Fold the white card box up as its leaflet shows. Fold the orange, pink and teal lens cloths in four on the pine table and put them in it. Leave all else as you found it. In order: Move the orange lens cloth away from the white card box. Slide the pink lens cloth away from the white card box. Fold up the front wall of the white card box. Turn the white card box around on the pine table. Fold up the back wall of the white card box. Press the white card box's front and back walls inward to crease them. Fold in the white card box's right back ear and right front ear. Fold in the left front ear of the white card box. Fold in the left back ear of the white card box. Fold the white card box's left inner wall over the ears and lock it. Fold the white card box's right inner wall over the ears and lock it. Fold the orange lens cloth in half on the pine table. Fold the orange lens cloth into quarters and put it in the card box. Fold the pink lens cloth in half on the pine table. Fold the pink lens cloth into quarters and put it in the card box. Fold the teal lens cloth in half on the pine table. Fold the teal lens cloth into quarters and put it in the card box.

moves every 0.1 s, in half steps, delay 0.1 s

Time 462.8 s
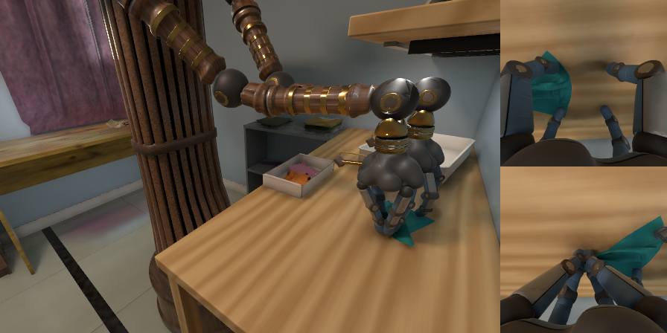C523 R578587357509599491599492506004t500490684i509500683m497513682r491501683e486513423 L609589390502600502497498600137t500574679i582499678m500417678r427500679e525516454

L500504504i509501499m500491499
L501504506i501502500m500498500
Li497502501m499503501
L501504506i494503502m499506501
L501504506i491503502m498509502
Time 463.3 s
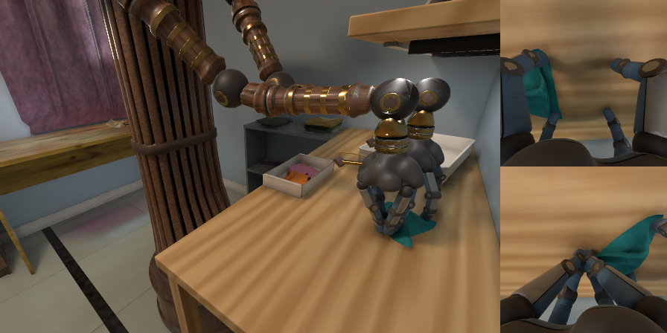C523 R578587357509599491599492506004t500490684i509500683m497513682r491501683e486513423 L610589391502600501497499600150t500577679i591498677m501408677r423500679e526517454

L501506508i489503502m498511502
L501506508i488502502m499511502
L503506507i488502501m499512501
L503506507i488502501m499511501
L501506508i488501501m499510501
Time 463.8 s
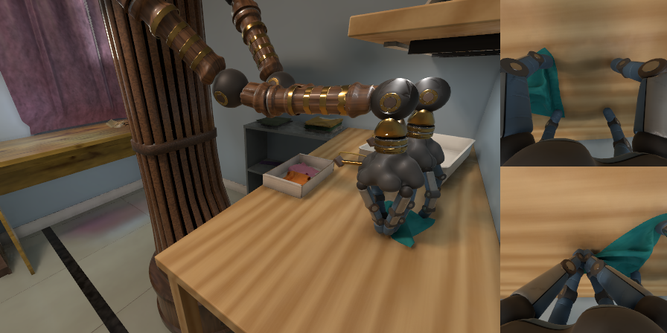C523 R578587357509599491599492506004t500490684i509500683m497513682r491501683e486513423 L610589392501600501497499600139t500578679i582501679m500419678r423500679e526516455

L501506508m500508501
L501506508i492500500
L502506510i493500500
hold
Lm500503500
